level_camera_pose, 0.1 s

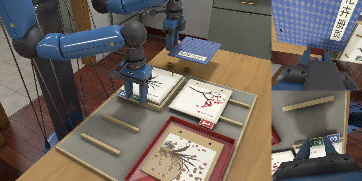R -17 511 652, 0 100 0, -84 0 54, 45. L 136 470 940, 0 100 0, -53 0 -85, 39. Base. Camera 558, -2 60 80, 100 4 0
R496628413500600500416500554045 L534617485500600500447500415039 B500500500

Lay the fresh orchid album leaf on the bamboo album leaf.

R496626413 L534617485500600500447500415029
